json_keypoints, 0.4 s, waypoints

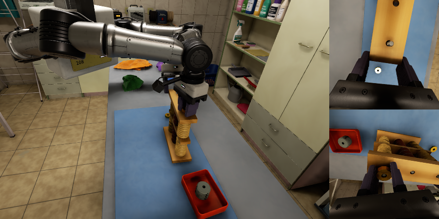R 648 -20 232, 0 0 -100, -95 33 0, 27. L 521 86 206, 38 -32 -87, -64 -77 0, 57. Camera 878 -426 553, -50 64 -58, 76 64 5
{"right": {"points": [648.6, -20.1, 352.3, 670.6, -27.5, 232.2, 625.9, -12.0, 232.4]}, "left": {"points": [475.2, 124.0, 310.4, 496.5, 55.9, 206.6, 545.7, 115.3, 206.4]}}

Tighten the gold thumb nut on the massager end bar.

{"right": {"points": [648.7, -20.2, 353.2, 673.0, -35.4, 233.1, 623.7, -4.3, 233.3]}, "left": {"points": [475.5, 124.3, 311.2, 496.5, 56.1, 207.2, 545.7, 115.5, 206.9]}}
